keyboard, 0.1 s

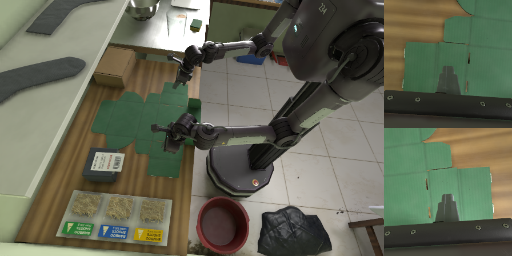R -16 739 709, -37 93 -3, 7 6 100, 0. L -44 740 366, -37 93 8, 7 -6 100, 0. Base. Camera 824, 8 85 53, 100 -10 0

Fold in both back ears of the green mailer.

R> a21 f5 w9 i1 L> a21 f5 s5 k1
